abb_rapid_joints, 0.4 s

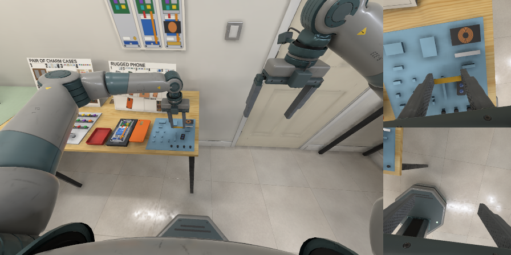R joints 91 46 -59 123 -71 115 -98, 467 -236 1088, 0 0 -100, 0 -100 0, 128. L joints 89 28 -96 99 -93 83 -109, 607 101 857, 0 0 -100, 0 -100 0, 55. Torso joints 656. Base. Camera 135 3 1378, 66 3 -75, 5 -100 0
T_ROB_R: MoveAbsJ [91.2,45.9,-59.3,123.0,-70.9,115.3,-98.3], vmax, fine, tool0;
T_ROB_R: g_MoveTo 128.0;
T_ROB_L: MoveAbsJ [88.8,27.6,-96.4,98.9,-92.6,83.0,-108.7], vmax, fine, tool0;
T_ROB_L: g_MoveTo 54.7;
Set_torso [655.7];
Set_base [0.0,0.0,0.0];

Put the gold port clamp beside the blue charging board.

T_ROB_R: MoveAbsJ [91.2,45.8,-59.4,123.0,-70.9,115.3,-98.3], vmax, fine, tool0;
T_ROB_L: MoveAbsJ [90.8,41.8,-97.1,107.6,-91.6,83.5,-114.3], vmax, fine, tool0;
T_ROB_L: g_MoveTo 53.0;
